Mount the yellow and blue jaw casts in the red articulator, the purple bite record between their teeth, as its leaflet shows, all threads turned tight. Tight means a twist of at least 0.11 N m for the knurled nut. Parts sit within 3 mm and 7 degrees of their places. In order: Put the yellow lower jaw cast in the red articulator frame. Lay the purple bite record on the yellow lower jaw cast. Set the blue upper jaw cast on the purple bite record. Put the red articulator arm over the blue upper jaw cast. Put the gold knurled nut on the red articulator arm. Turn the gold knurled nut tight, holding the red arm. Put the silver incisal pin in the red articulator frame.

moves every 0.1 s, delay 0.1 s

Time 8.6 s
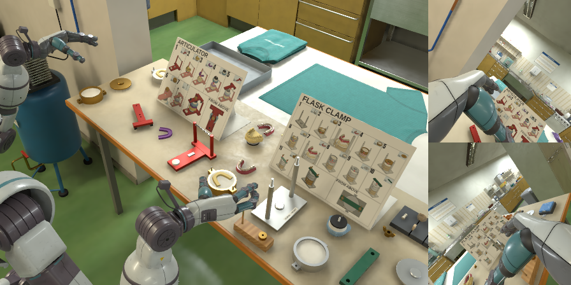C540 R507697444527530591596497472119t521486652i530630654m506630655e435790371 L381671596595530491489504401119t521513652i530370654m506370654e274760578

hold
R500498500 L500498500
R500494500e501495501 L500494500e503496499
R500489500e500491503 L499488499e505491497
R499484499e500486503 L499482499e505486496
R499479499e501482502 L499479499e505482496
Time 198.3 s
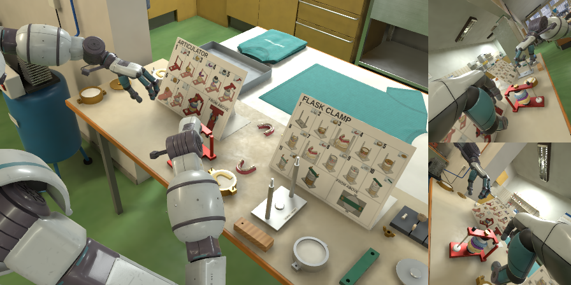C540 R483713508519590540500459591038t522518643i523599645m509554593e491723360 L435707572542590487415544528044t521474653i529409655m505410654e285644561

done
